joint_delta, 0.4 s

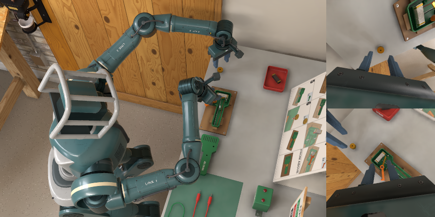R joints 91 -3 -76 80 -121 84 53, 526 143 86, 52 24 -82, 46 -89 3, 34. L joints 116 32 -123 58 -61 88 131, 585 299 69, -2 0 -100, -92 -38 2, 44. Torso joints 253. Base. Camera 317 -675 1532, 0 48 -88, 99 -15 -8

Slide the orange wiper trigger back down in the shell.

R507476477535432568694500 B500500500
